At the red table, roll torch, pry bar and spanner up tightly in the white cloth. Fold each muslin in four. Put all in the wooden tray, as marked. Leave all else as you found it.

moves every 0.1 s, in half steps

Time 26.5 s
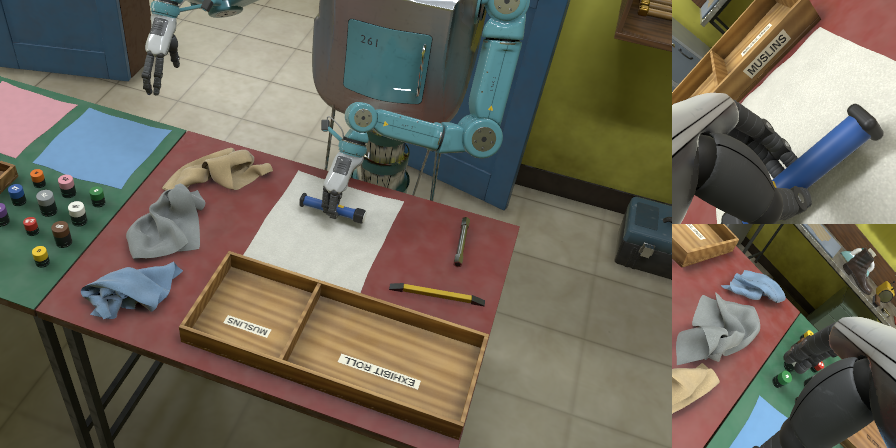C545 R416755621500600500471500404096t515488623i521606624m504606625e441746701 L517808572500600501534499594018t515469624i521436625m504435625e599768597

hold
hold
hold
L500500500t501479492
L500504500
L500506500
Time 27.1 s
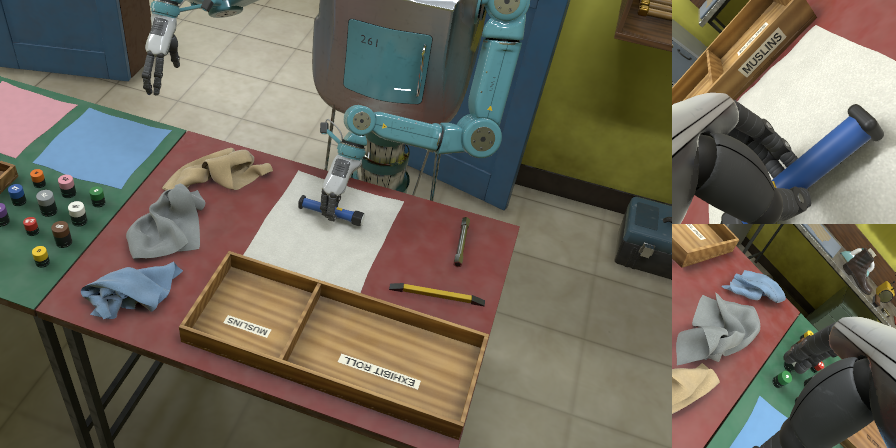C545 R416755621500600500471500404096t515488623i521606624m504606625e441746701 L517809572500600500535500594018t515469624i521436625m504435625e599768597

L500508500
L500506500
L500506500
L500506500
L500508500
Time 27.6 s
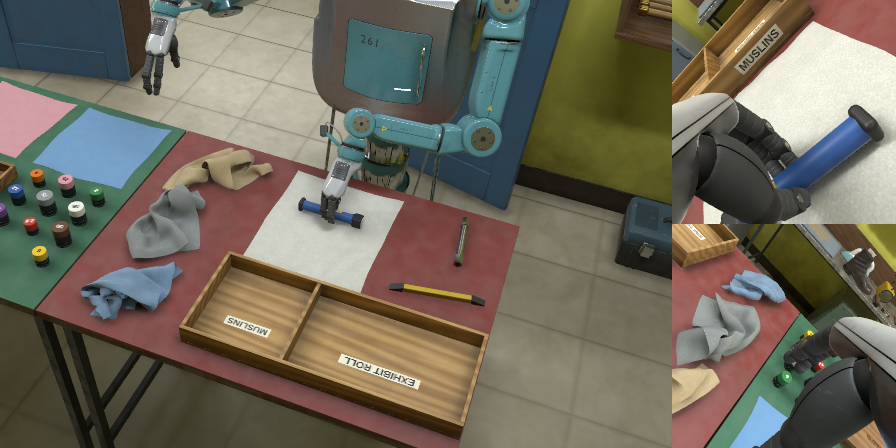C545 R416755621500600500471500404096t515488623i521606624m504606625e441746701 L517811572500600500535500594018t515469624i521436625m504435625e599769598

L500506500
hold
hold
Lt501489497i500507498m500504499
Lt501500500i500501500m500501500
Lt500501500i500499500m500499500
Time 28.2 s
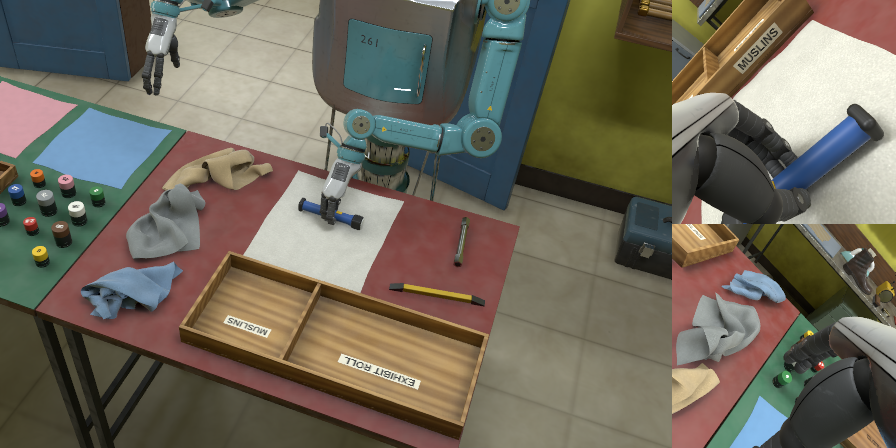C545 R416755621500600500471500404096t515488623i521606624m504606625e441746701 L517812572500600500535500594020t515470624i521435625m504435625e599769598

Lt500501500i500498500m500498500
Lt500501500i500498500m500497500
L500500500t500502500i500497500m500497500
Lt500507500i500495500m500496500
Li500496500
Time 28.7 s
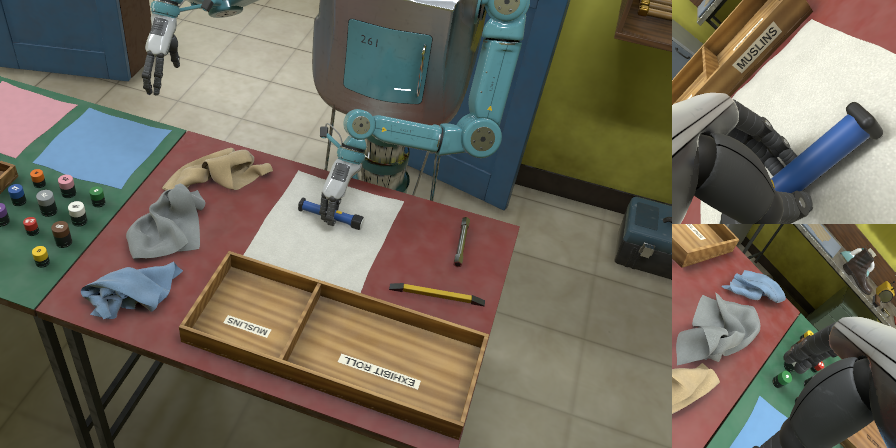C545 R416755621500600500471500404096t515488623i521606624m504606625e441746701 L517812573500600500535500594027t515473624i521431625m504431625e599769598

hold
hold
hold
hold
L506480498
L515458496e510492484
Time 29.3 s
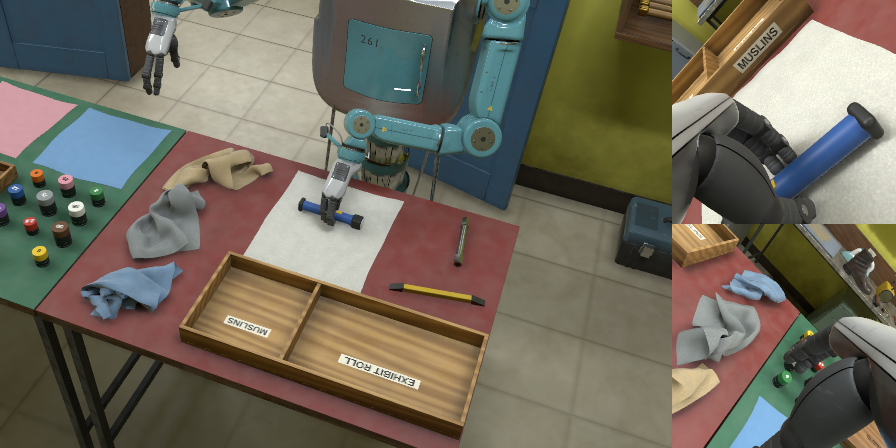C545 R416755621500600500471500404096t515488623i521606624m504606625e441746701 L517810572500600500535500594034t515478624i521429625m504429625e600769598

L523450494500504500500e521488478
L531454490499510498500
L540468489499520498500
L548482487500530500500
L554492487500534500500
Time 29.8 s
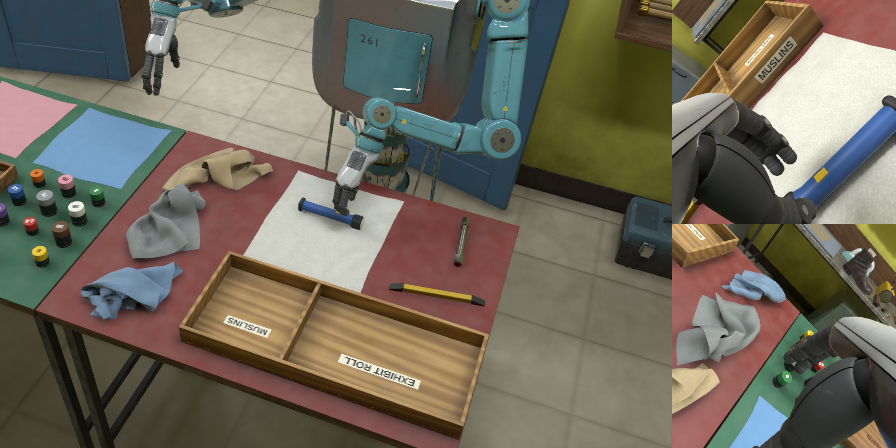C545 R416755621500600500471500404096t515488623i521606624m504606625e442746701 L526801570500600499547500588034t515478624i521429625m504429625e611765592

L556498486500534500500
L556500486500534500500
L556500486502534499500
L557500488502534499500e579456480
L557500488501534502500
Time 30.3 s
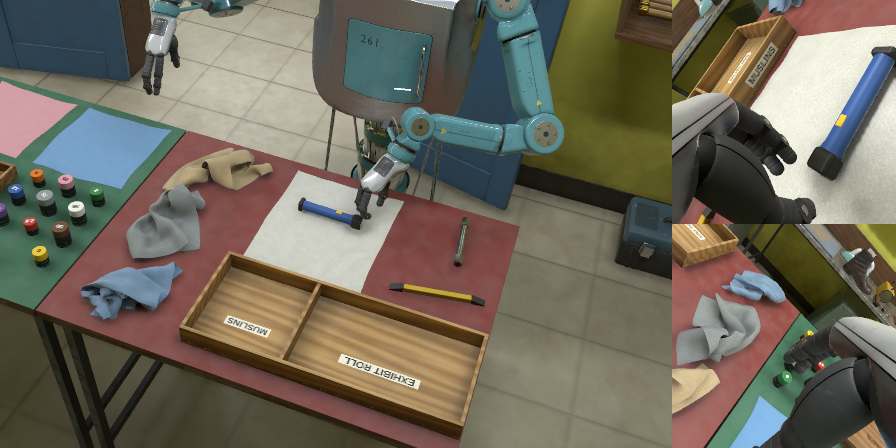C545 R416755621500600500471500404096t515488623i521606624m504606625e442746701 L541800567501600499573500569034t515478624i521429625m504429625e632757587

L556500486501536502500
L556500486500534500500
L557500488502534499500
L557500488502534499500
L556502486500534500500
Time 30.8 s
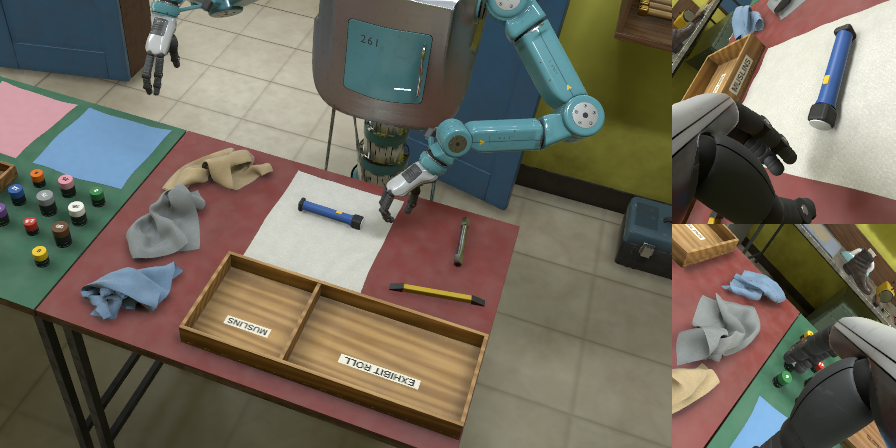C545 R416755621500600500471500404096t515488623i521606624m504606625e442746701 L556800563500600500591500542034t515478624i521429625m504429625e649743585

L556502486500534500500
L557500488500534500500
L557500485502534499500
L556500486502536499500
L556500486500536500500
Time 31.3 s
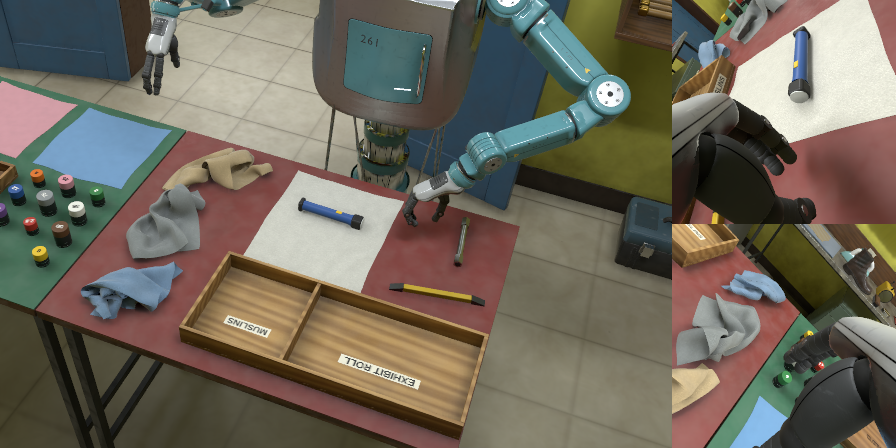C545 R416755621500600500471500404096t515488623i521606624m504606625e442746701 L571800560500600499599500512034t515478624i521429625m504429625e659731585

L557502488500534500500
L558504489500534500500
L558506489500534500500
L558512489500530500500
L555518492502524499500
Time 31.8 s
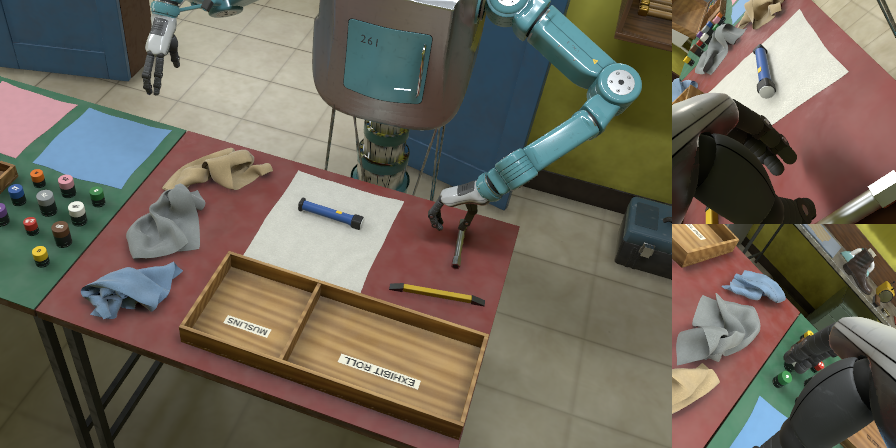C545 R416755621500600500471500404096t515488623i521606624m504606625e441746701 L586802557500600499598500482034t515478624i521429625m504429625e663726587

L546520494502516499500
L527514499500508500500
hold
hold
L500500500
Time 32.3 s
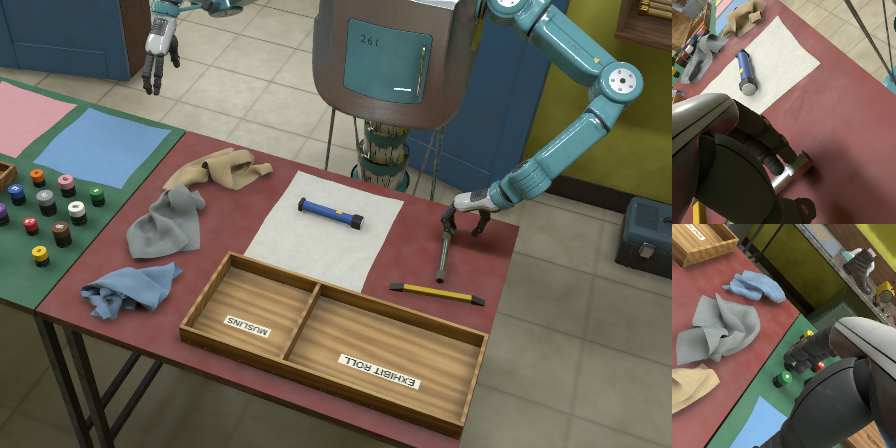C545 R416755621500600500471500404096t515488623i521606624m504606625e441746701 L593804556500600499597500475034t515478624i521429625m504429625e664726589

hold
L492500491
L481502477
L467502462502498499500e468514470
L458504454502496499500
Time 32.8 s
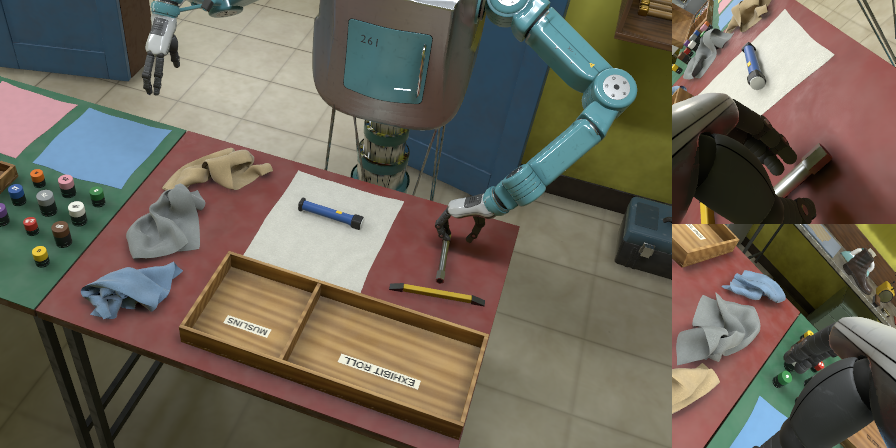C545 R416755621500600500471500404096t515488623i521606624m504606625e441746701 L588805550500600500597500476034t515478624i521429625m504429625e660728585

L458508454
L465514459500498500500
L475518472500498500500
L485522484
L494524492
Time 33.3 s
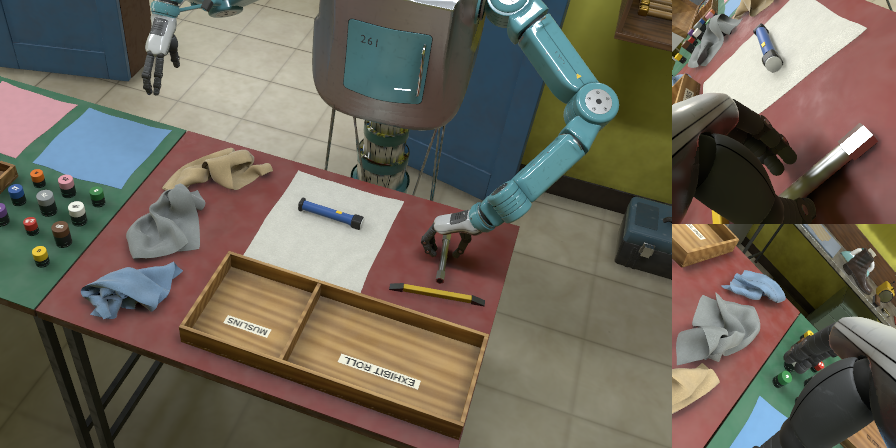C545 R416755621500600500471500404096t515488623i521606624m504606625e441746701 L581809542500600501597500477034t515478624i521429625m504429625e651733579

L497524497
L500518500
hold
L500502500
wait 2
Lt501496500i500504500m500505500
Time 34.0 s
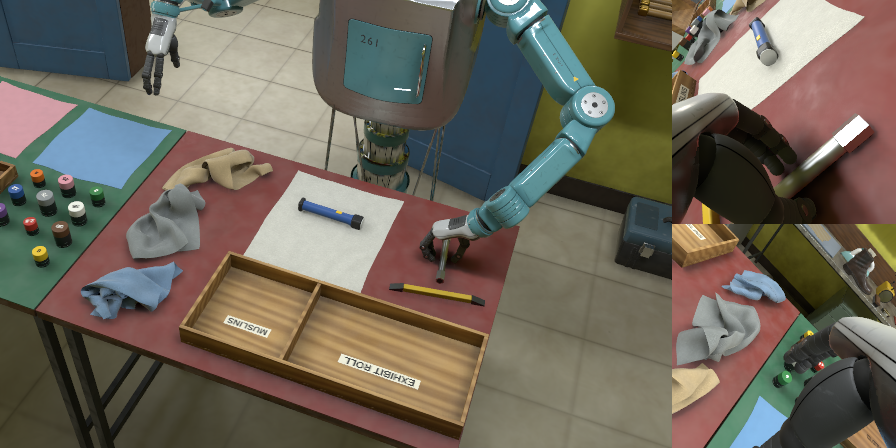C545 R416755621500600500471500404096t515488623i521606624m504606625e441746701 L581812542500600500597500478034t515478624i521429625m504429625e649735579

hold
Lt500496500i500504500m500505500
Lt500496500i500504500m500505500
Li500504500m500505500
Lt500497500i500504500m500505500
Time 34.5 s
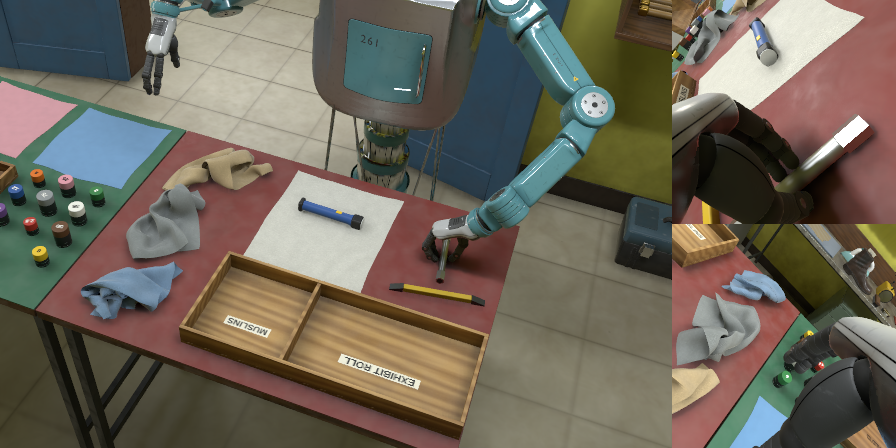C545 R416755621500600500471500404096t515488623i521606624m504606625e441746701 L581812542500600500597500478020t515472624i521436625m504437625e649735579

Lt500497500i500505500m500505500
Lt500497500i500504500m500505500
Lt500496500i500505500m500505500
Lt500501500i500505500m500501500
Lt500499500i500501500m500501499
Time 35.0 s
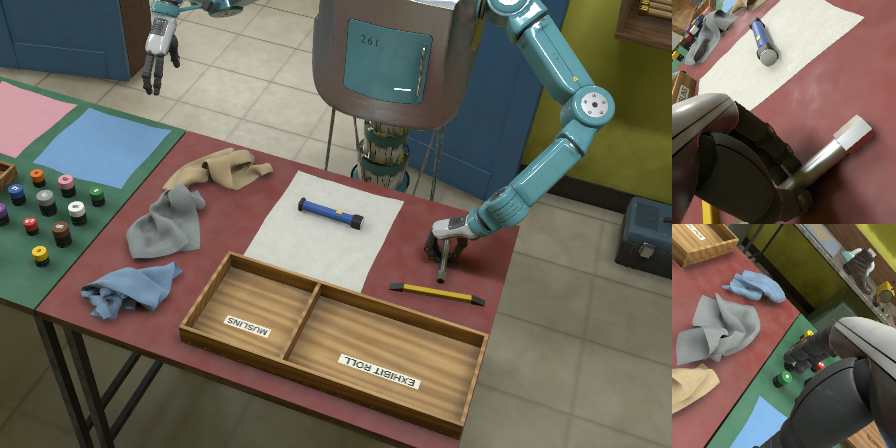C545 R416755621500600500471500404096t515488623i521606624m504606625e441746701 L581812542500600500597500478014t515471624i521442626m504442626e649735579

Lt501491498i500504498m500504498
Lt502481494i499508496m501506497
Lt502476491i499513494m501508496
Lt502478492
Li500514495m500509496
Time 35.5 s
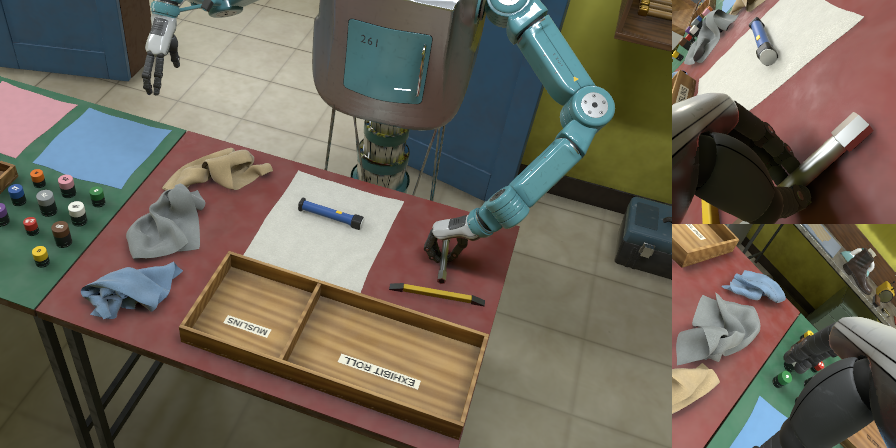C545 R416755621500600500471500404096t515488623i521606624m504606625e441746701 L581813542500600500597500478010t516468624i521442625m505443625e649735579

hold
hold
hold
L495480504
L488460510
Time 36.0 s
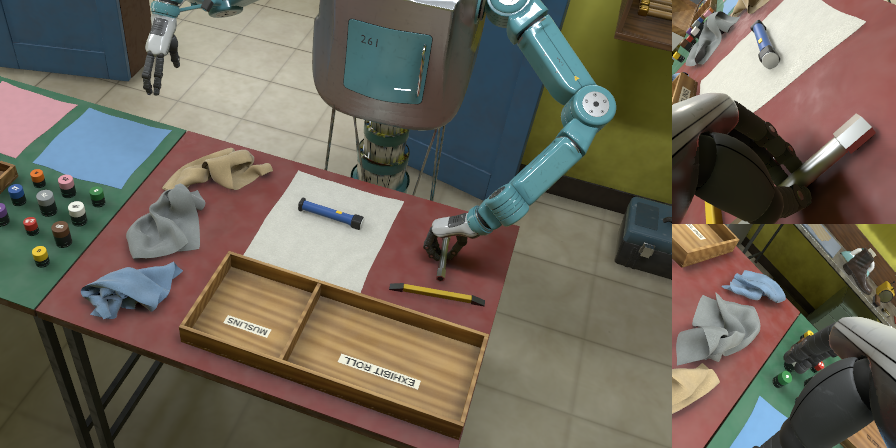C545 R416755621500600500471500404096t515488623i521606624m504606625e441746701 L580810543500600500597500478010t516468624i522443625m504443625e650735579

L480452514500494500500
L474458519500486500500
L465472523500476500500e513482500
L460484527500468500500
L455492531500466500500
